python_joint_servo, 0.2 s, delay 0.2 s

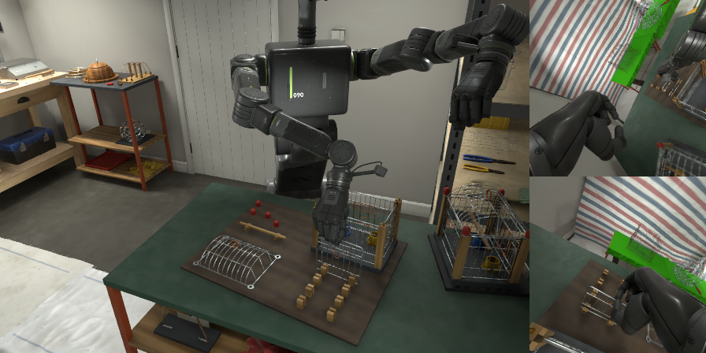R joints 86 3 -105 56 -124 72 -75, 634 -19 134, 9 11 -99, 80 -60 0, 0, tips 17 39 106, 19 52 108, 7 43 69, -10 40 62, -21 40 56. L joints 107 10 -60 7 87 -85 -61, 671 233 431, 13 8 -99, -54 84 0, 5, tips 17 -33 106, 18 -61 108, 7 -44 74, -10 -41 66, -22 -39 60. Torso joints 388. Base. Camera 1423 -239 757, -88 5 -47, 8 100 -4
right.servo_j([1.498, 0.046, -1.835, 0.979, -2.166, 1.252, -1.315])
right.gripper.move(0.000)
right.move_thumb(0.017, 0.039, 0.106)
right.move_index(0.019, 0.052, 0.108)
right.move_middle(0.007, 0.043, 0.069)
right.move_ring(-0.010, 0.040, 0.062)
right.move_little(-0.021, 0.040, 0.056)
left.servo_j([1.861, 0.183, -1.049, 0.127, 1.521, -1.475, -1.062])
left.gripper.move(0.005)
left.move_thumb(0.017, -0.033, 0.106)
left.move_index(0.018, -0.061, 0.108)
left.move_middle(0.007, -0.044, 0.074)
left.move_ring(-0.010, -0.041, 0.066)
left.move_little(-0.022, -0.039, 0.060)
torso.move(0.388)
base.move(0.000, 0.000, 0.000)

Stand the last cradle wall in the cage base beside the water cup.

right.servo_j([1.629, 0.101, -1.778, 1.091, -2.093, 1.342, -1.370])
right.move_thumb(0.018, 0.043, 0.104)
right.move_index(0.020, 0.048, 0.105)
right.move_middle(0.007, 0.043, 0.064)
right.move_ring(-0.010, 0.041, 0.057)
right.move_little(-0.021, 0.041, 0.052)
left.move_ring(-0.010, -0.040, 0.065)
left.move_little(-0.021, -0.039, 0.060)
